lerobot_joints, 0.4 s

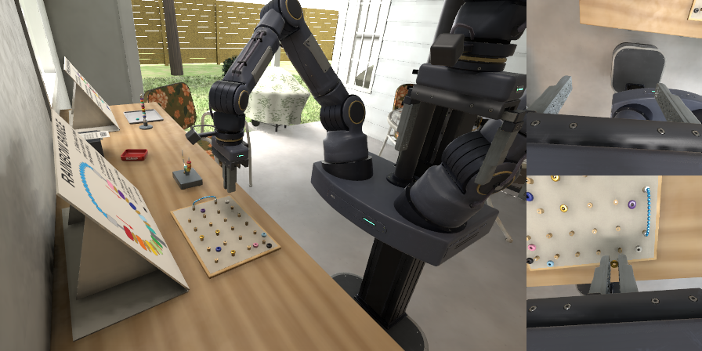R joints 0 35 14 97 -33 58 32, 481 -155 89, 0 0 -100, 0 -100 0, 10. L joints -25 -4 -11 99 -20 90 15, 341 244 305, 0 0 -100, 0 -100 0, 110. Torso joints 526. Base. Camera 765 431 466, -49 -74 -47, -85 53 5
{"right_j1.pos": -0.3, "right_j2.pos": 35.0, "right_j3.pos": 13.8, "right_j4.pos": 96.8, "right_j5.pos": -32.9, "right_j6.pos": 57.9, "right_j7.pos": 32.2, "right_grip.pos": 9, "left_j1.pos": -25.1, "left_j2.pos": -4.1, "left_j3.pos": -10.8, "left_j4.pos": 99.5, "left_j5.pos": -20.1, "left_j6.pos": 89.7, "left_j7.pos": 15.4, "left_grip.pos": 100, "t1.pos": 526.4, "forward.pos": 0.0, "left.pos": 0.0, "turn_left.pos": 0.0}

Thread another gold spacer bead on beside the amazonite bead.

{"right_j1.pos": 11.4, "right_j2.pos": 30.8, "right_j3.pos": 14.4, "right_j4.pos": 91.1, "right_j5.pos": -31.2, "right_j6.pos": 63.0, "right_j7.pos": 16.7, "right_grip.pos": 0, "left_j1.pos": -25.1, "left_j2.pos": -4.0, "left_j3.pos": -10.7, "left_j4.pos": 99.4, "left_j5.pos": -20.2, "left_j6.pos": 89.8, "left_j7.pos": 15.5, "left_grip.pos": 100, "t1.pos": 526.2, "forward.pos": -0.1, "left.pos": -0.1, "turn_left.pos": 0.0}
